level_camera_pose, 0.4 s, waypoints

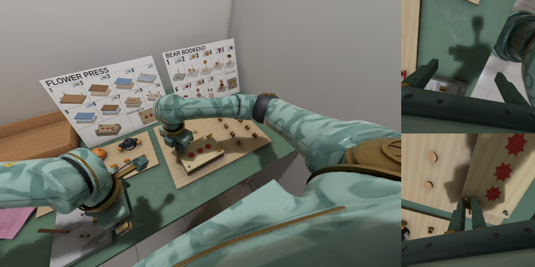R -83 459 279, 0 100 1, 86 0 -51, 13. L -189 407 69, 1 100 0, 55 0 -84, 110. Base. Camera 1352, 0 79 61, 100 0 0
R479615320500600501586500449013 L453602267501600500555500416110 B500500500

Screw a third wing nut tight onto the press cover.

R479615320500600501546501411003
